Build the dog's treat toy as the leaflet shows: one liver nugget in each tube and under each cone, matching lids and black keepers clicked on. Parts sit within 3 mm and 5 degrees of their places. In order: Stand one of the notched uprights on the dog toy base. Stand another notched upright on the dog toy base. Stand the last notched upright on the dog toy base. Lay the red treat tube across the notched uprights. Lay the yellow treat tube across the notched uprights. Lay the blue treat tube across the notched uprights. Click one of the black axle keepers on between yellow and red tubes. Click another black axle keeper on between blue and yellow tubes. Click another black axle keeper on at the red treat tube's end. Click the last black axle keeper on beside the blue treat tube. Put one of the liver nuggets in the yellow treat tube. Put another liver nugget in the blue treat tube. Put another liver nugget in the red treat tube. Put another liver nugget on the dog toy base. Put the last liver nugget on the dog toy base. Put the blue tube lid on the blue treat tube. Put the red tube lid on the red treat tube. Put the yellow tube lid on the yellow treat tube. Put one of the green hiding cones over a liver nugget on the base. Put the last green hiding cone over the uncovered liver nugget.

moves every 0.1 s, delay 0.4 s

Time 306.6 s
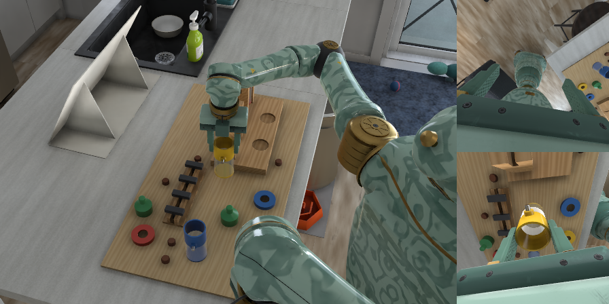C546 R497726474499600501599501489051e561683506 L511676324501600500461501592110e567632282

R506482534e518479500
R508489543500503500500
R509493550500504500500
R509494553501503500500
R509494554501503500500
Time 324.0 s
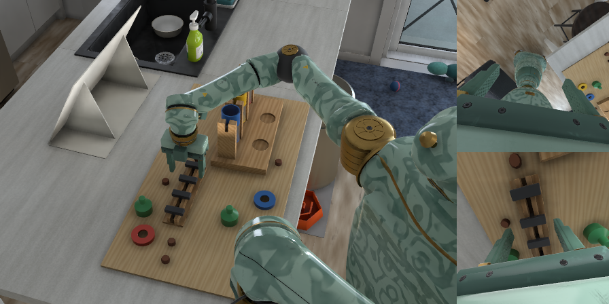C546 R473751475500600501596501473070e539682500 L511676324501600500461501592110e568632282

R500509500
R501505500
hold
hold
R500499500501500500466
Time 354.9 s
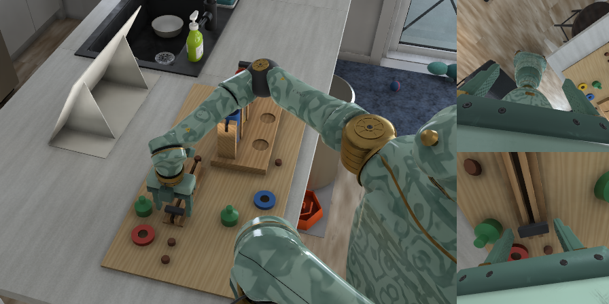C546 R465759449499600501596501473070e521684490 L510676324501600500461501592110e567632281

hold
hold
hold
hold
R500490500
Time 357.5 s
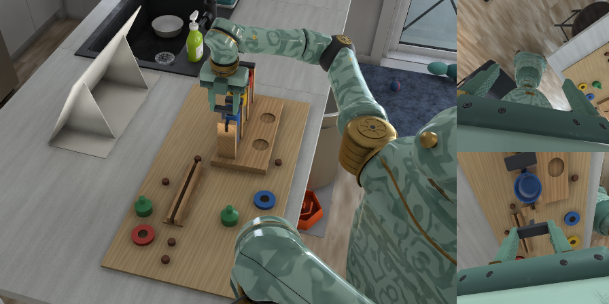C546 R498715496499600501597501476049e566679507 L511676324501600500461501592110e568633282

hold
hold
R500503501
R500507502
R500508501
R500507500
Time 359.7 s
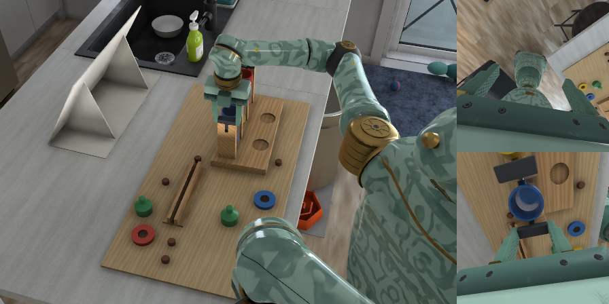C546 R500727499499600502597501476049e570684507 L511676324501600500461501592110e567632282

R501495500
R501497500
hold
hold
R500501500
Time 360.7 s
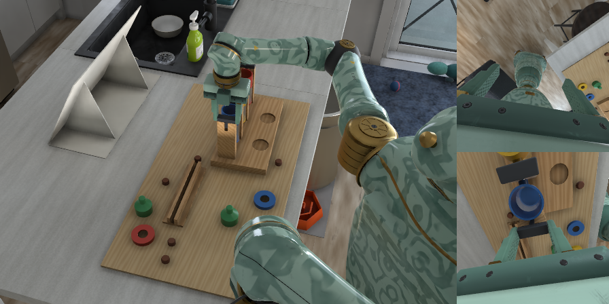C546 R500726499500600501597500476049e570683507 L511676324501600500461501592110e568632282

hold
R500491499
R499482499
R495479497
R490481494500501500474
R484488492e481498499
R479496490e476501498
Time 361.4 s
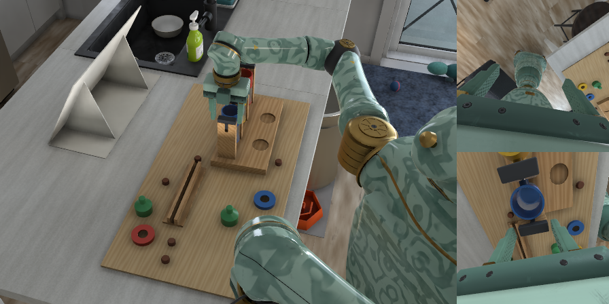C546 R499724499500600501597501476061e570682507 L511676324501600499461501592110e568633282

R471507486e469502496
R464517482e466504495
R463528482500501500500
R466534483
R469539485500501501500
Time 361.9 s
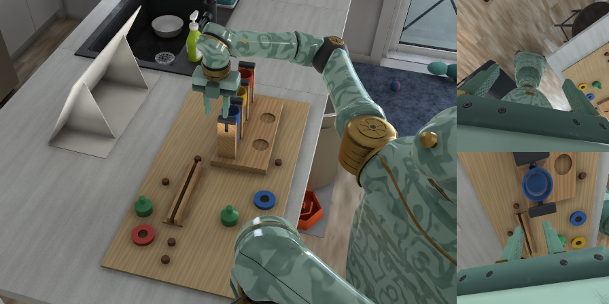C546 R492718496500600501597500475035e562680507 L511676324501600499461501592110e568633282

R468540485
R468541484500501501500
R468541484
R471537486
R475533488
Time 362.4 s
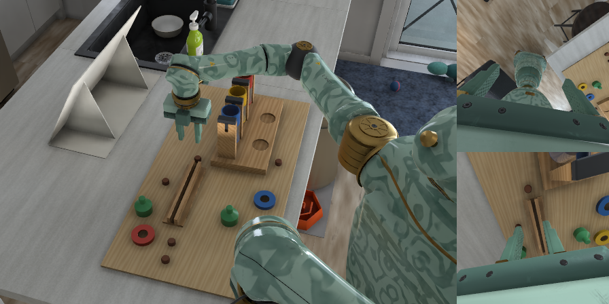C546 R475733488500600501597500474035e545681503 L511676324501600499461501592110e567632282

R483525492
R491518495
R497509498
R499503500500501501500
hold
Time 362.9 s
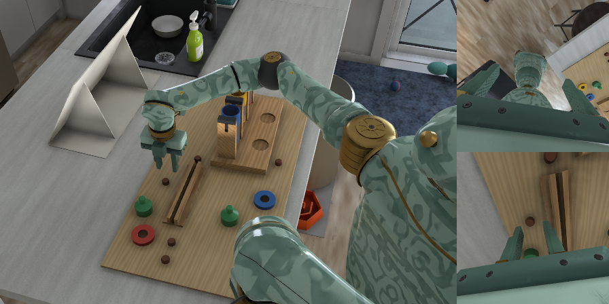C546 R458754480500600501596500473035e528683495 L510676324501600499461501592110e568632282

hold
R501505500
R501510500
R501515500
R500516500
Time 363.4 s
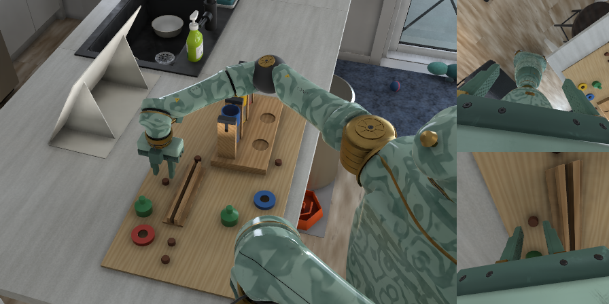C546 R457758479500600501596501473035e525684493 L511676324501600500461501592110e568632282

R500514500
R501509500
R501504500
hold
hold
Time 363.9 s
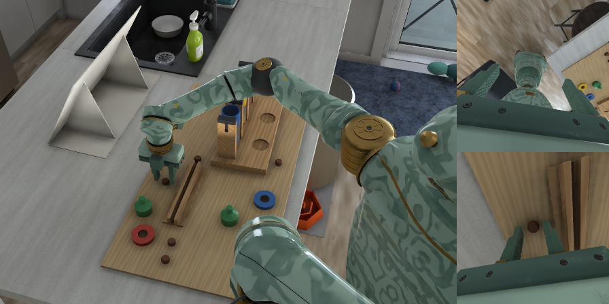C546 R457764479500600501596501473035e524685492 L511676324501600500461501592110e567632282

R500500500500500500497
hold
hold
R501499500500500500497
hold
R500499500500500500497
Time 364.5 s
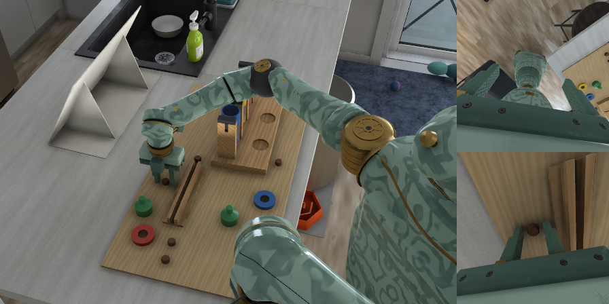C546 R457766479499600501596501473033e524686491 L511676324501600500461501592110e567632282

hold
R500500500500500500497
R501500500
R501499500500500500497
R501499500
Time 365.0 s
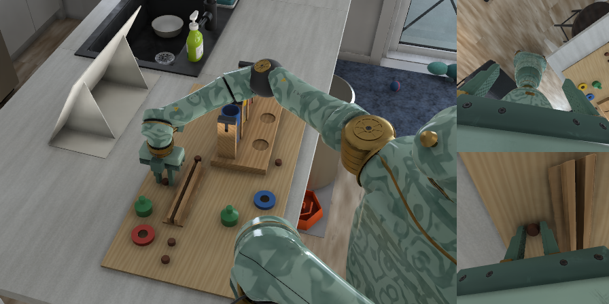C546 R457766479500600501596501473026e523686491 L511676324501600500461501592110e567632282

R500499500500500500497
hold
hold
hold
R501500500
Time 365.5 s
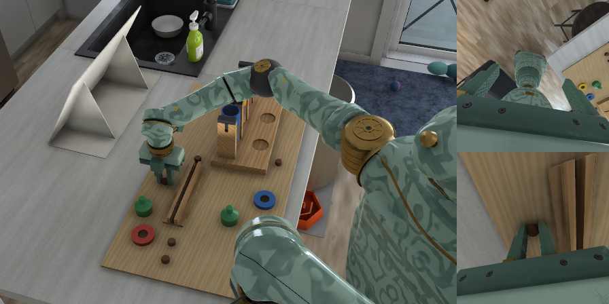C546 R457766479500600501596501473020e523686491 L511676324501600500461501592110e567632282

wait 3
R501489501
R504478503
R511469511
R520465520
R526462526500499500500
R528460528
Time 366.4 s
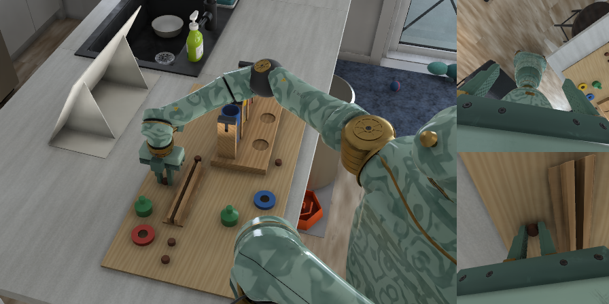C546 R457764480500600501596500473019e524685492 L510676324501600500461501592110e567632282

R529459530e535499517
R530458530e533501514
R530458530500499499500
R530459530
R531465531
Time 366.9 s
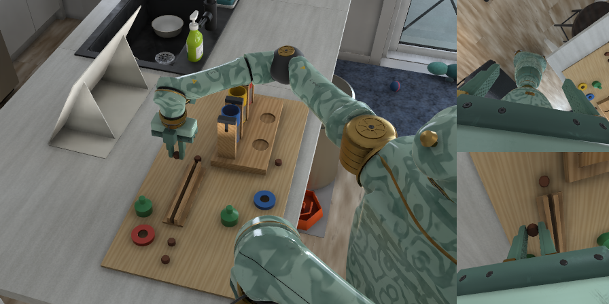C546 R467746489499600501596501474019e538682500 L511676324501600500461501592110e567632282

R531471531
R534478535e528495505
R538483539501499499500e531495504
R540488541
R538492539
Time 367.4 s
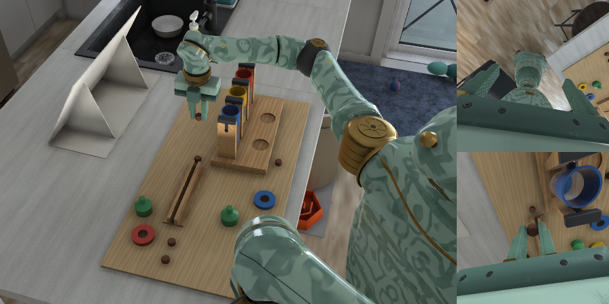C546 R482726505499600501597501474019e554680505 L511676324501600500461501592110e567632282

R529497529500499500500
R519504519
R511510511
R506513507e503508500
R503509503
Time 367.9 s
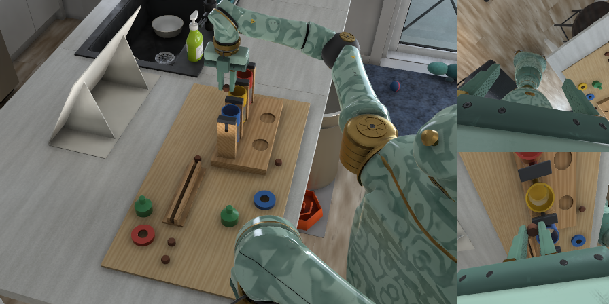C546 R502718524500600502597501475019e570677507 L511676324501600500461501592110e567632281

hold
hold
hold
R500505500
R500509500
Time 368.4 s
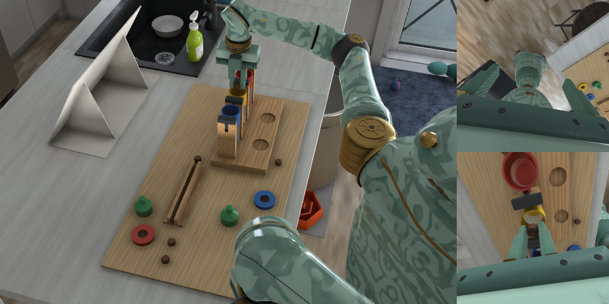C546 R508722530500600501597500476019e575679507 L511676324501600500461501592110e567633282

R501509501
R501505500
R501502500
hold
hold
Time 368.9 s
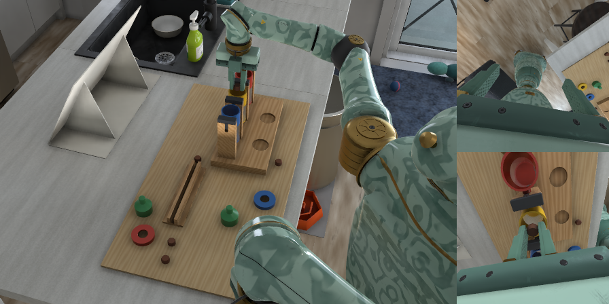C546 R507724530500600502597501476019e575679507 L511676324501600500461501592110e568633282

R500500500500500500507
hold
hold
hold
hold
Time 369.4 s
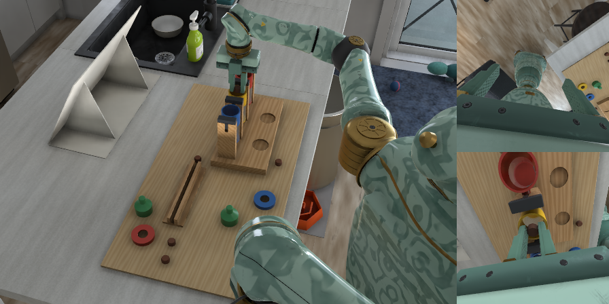C546 R508726530500600502597501476020e576680507 L511676324501600500461501592110e568633282

hold
hold
hold
R499491497
R498484494
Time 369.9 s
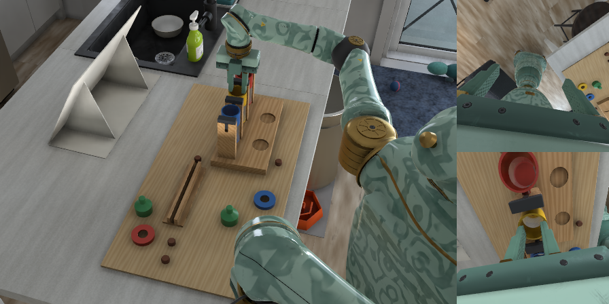C546 R508726530500600502597500476026e575680507 L511676324501600500461501592110e568633282

R496484487
R493488480500501500508
R488494467e491504501
R484499456e487508501
R481501449e484508500
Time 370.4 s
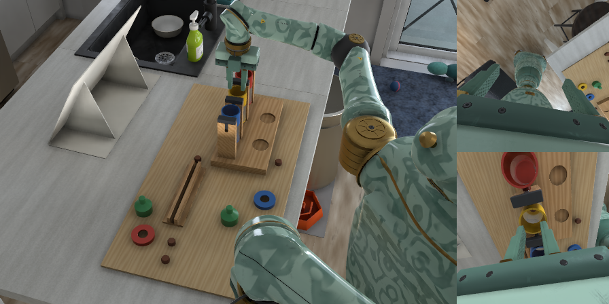C546 R507722529500600502597501476026e575678507 L511676324501600499461501592110e568633282

R480502448
R480502448
R480504449
R482509451
R482514453499501500500
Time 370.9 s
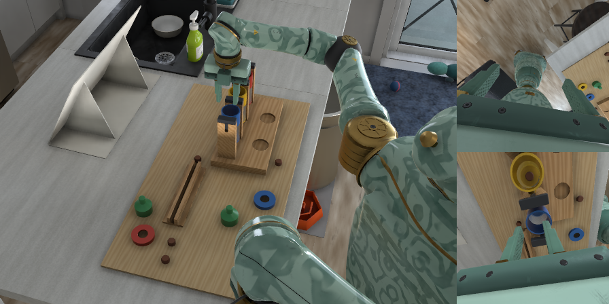C546 R499720508500600502597501475034e571680507 L511676324501600499461501592110e567633282

R482519453
R481521453
R482521452
R482521452
R482521452
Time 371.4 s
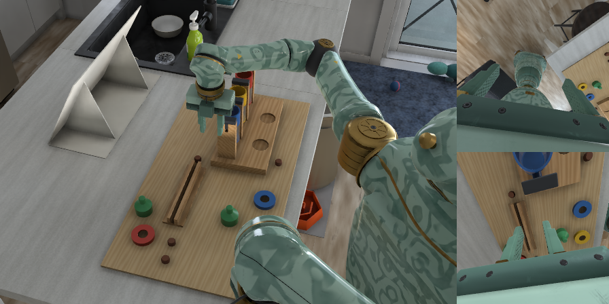C546 R489725483500600502597501474034e557682506 L511676324501600499461501592110e568633282

R481521452
R481522452e460497480
R481522452e459496476
R481521452499501501500
R481521452
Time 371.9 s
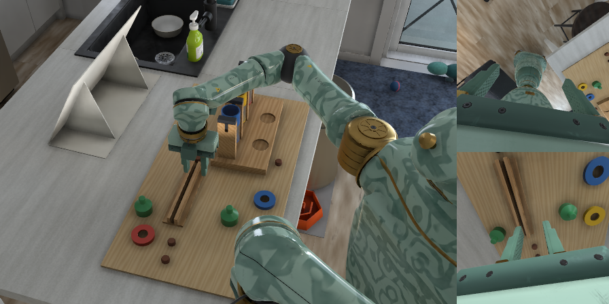C546 R479736458500600502597500474034e539682500 L511676324501600499461501592110e568633282

R481522452
R482521454
R485519460
R488517469
R492516481
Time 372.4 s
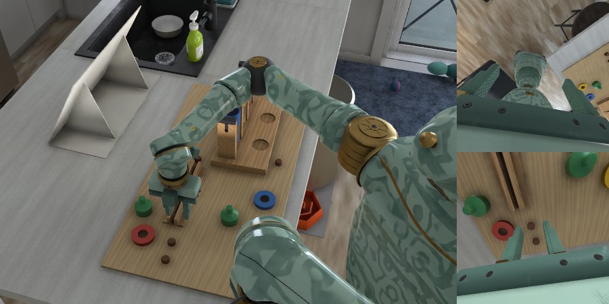C546 R468747433500600501596500474034e518681487 L510676324501600499461501592110e568632282

R496514491
R498508497
R499503499
hold
hold
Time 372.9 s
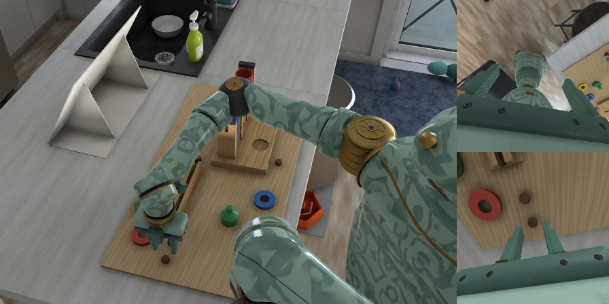C546 R462756417500600501596501474034e505684472 L510676324501600499461501592110e568632282

R500504500500501500500
R500510499
R500515499
R501516500
R501513501
R500509501
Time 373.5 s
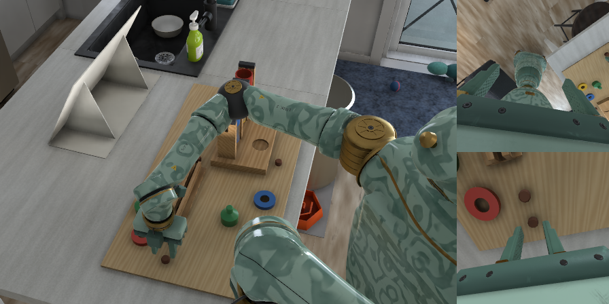C546 R461759416499600501596501473034e505686471 L511676324501600500461501592110e568632282

R500504500
hold
hold
R501500500500500500497
hold
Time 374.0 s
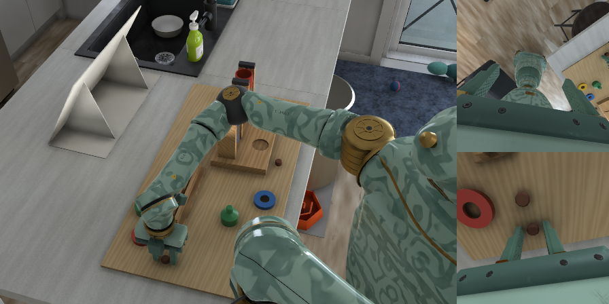C546 R461766416499600501596501473034e504689470 L511676324501600500461501592110e568632282

R500499500500500500497
R500499500
R500499500500500500497
hold
R501500500500500500497
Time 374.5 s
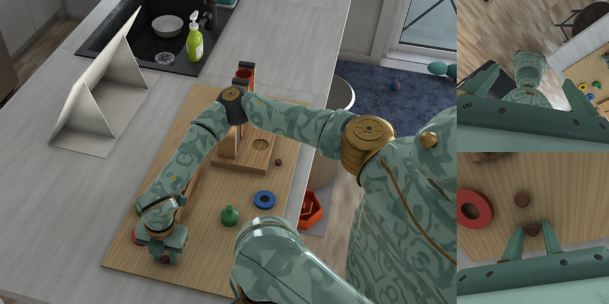C546 R461766416499600501596501473031e504689470 L511676324501600500461501592110e568632282

hold
R501499500500500500497
R500499500
R500499500500500500497
hold
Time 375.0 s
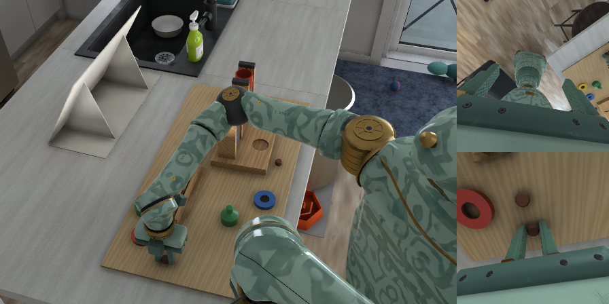C546 R461766416499600501596501473023e504689470 L511676324501600500461501592110e568632282

hold
hold
R501491501
R502482503
R505476511
R509476520
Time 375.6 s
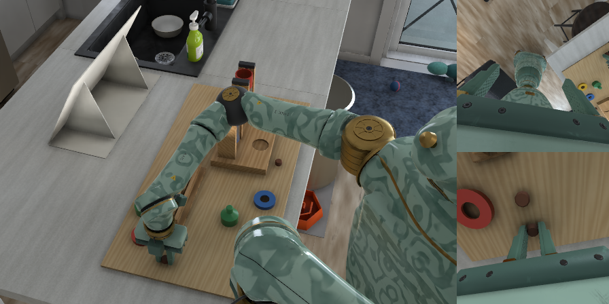C546 R461766416500600501596501473019e504689470 L511676324501600500461501592110e568632282

R514476532
R518476541501499500500
R519475545
R520475545
R520475545500500499500
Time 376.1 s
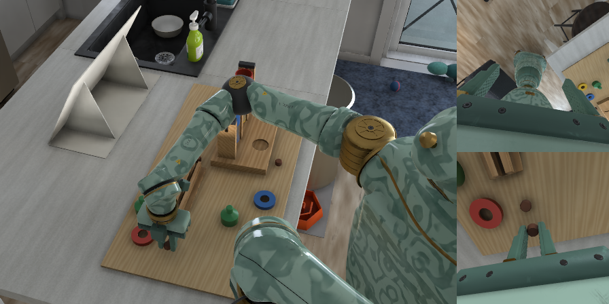C546 R464756422499600501596501473019e507685475 L510676324501600500461501592110e567633282

R520475545
R520475545
R520476545
R520476545
R520475545500499499500
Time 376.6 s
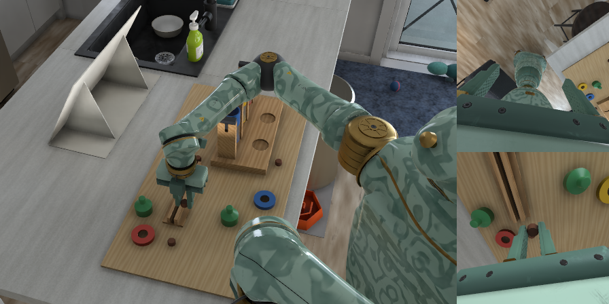C546 R474744445499600501596501474019e525681492 L511676324501600500461501592110e567633282

R519475545
R519475545e532505510
R520475545
R520476545
R520481546501499499500
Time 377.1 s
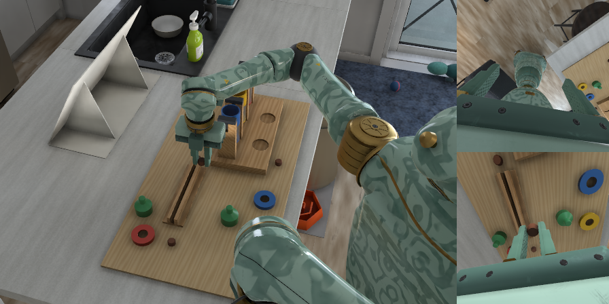C546 R484731468499600500597501474019e545682503 L511676324501600500461501592110e567633282

R519486546
R519490546
R518494543e523495501
R514500533e516498500
R509506522e511502500
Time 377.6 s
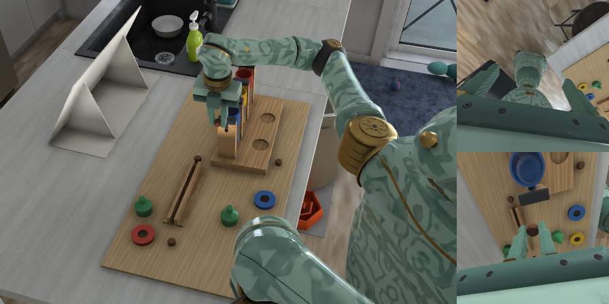C546 R495720491500600501597500475019e562682506 L511676324501600500461501592110e567632282

R505510513
R503512507
R502508503
R501503501
hold
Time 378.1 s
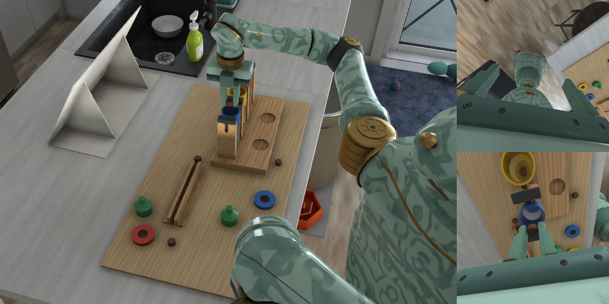C546 R502719508500600501597500475019e572680507 L511676324501600500461501592110e568633282

hold
R500504499
R500509499500499501500
R500509499
R500506499
hold
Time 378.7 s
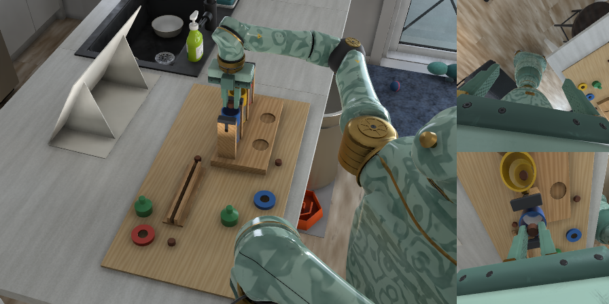C546 R503722510500600501597500475019e573681507 L511676324501600500461501592110e568632282

hold
hold
R500499500499500500507
hold
hold
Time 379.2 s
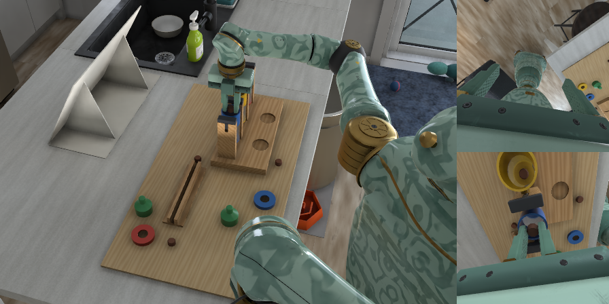C546 R502726509499600501597501476019e574683507 L511676324501600500461501592110e568632282

hold
R501500500
hold
hold
hold
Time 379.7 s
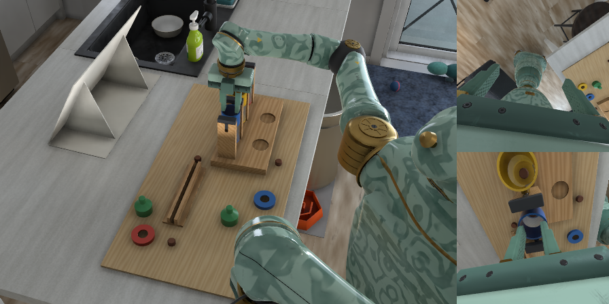C546 R502726509500600500597501476026e573683507 L511676324501600500461501592110e568632282

R503492499500503500500
R506484498500507500508
R511483496500513500500e507499500
R517488494500519499500e511503499
R522496492500525500500
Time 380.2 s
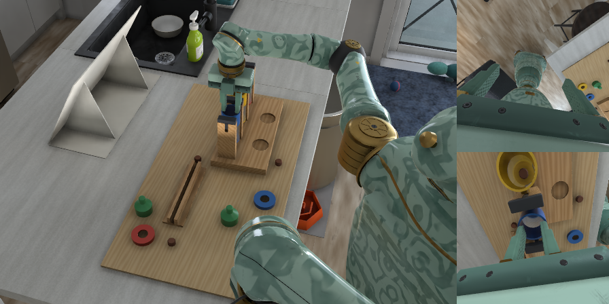C546 R502726509500600500597501476026e574683507 L511676324501600500461501592110e568632282

R525503491500529500500e523505497
R526506491500531500500
R527507491500532499500
R527509491500531499500e526509494
R525513490500530500500e524510493
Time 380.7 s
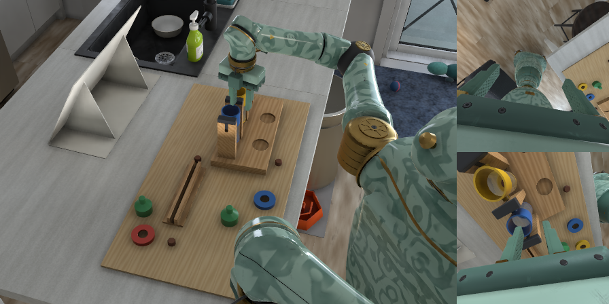C546 R510720506499600501584501446034e579683506 L511676324501600500461501592110e567633282

R523525491500528500500e525520491
R522537493499526500500e524524489
R521547493499524500500e526520488
R520549493500524500500e526512487 Le500500500
R520547494500523500500e524496489
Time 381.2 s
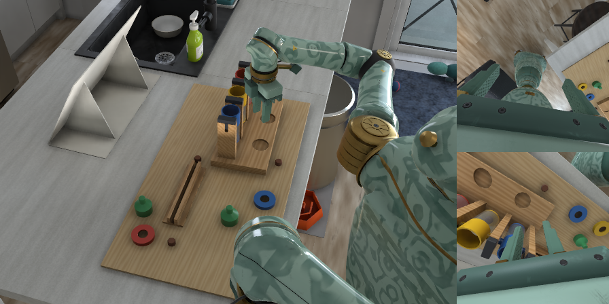C546 R523726501500600501543501410034e592688504 L510676324501600500461501592110e567632282

R518541494500520500500e516474496
R513531495500515500500e507473500
R507521497500509500500e504487500
R503510499e501495500
R501503500500501501500e501500499
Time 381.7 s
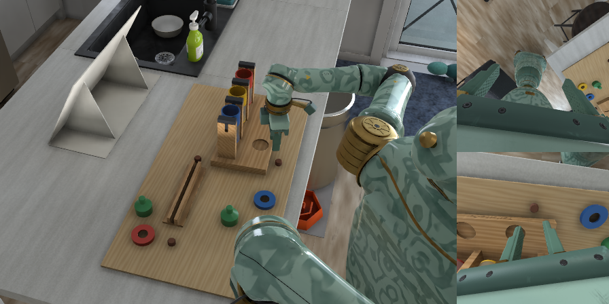C546 R534750498500600501502501400034e605695498 L511676324501600500461501592110e567633282

Re501501499
R501499500500500500500
hold
R500500500
R500505501
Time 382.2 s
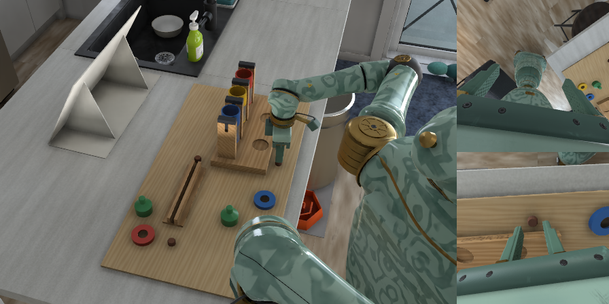C546 R537758496500600501490501400034e607688497 L511676324501600500461501592110e567633282

R501510501e497497502
R501515500e495495503
R500516500e494493504
R500514500e494496503
R500509500e497497502
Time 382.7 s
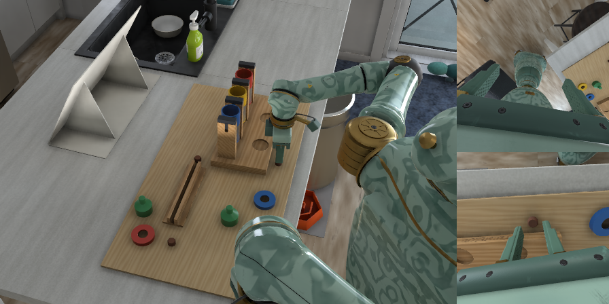C546 R537759497500600501490501400034e607688497 L511676324501600500461501592110e567633282

Re498498501
hold
hold
R500500500499500500497
hold
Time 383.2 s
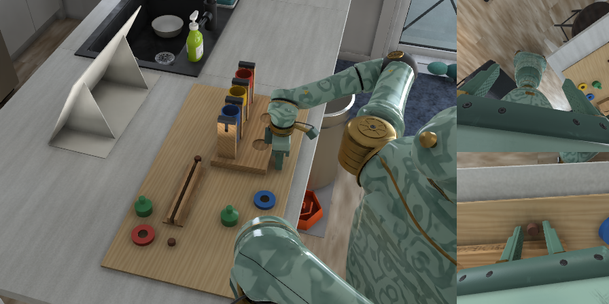C546 R537766497500600501490501400034e604686499 L511676324501600500461501592110e567633281

R500500500500500500497
hold
R501499500500500500497
hold
R500500500500500500497
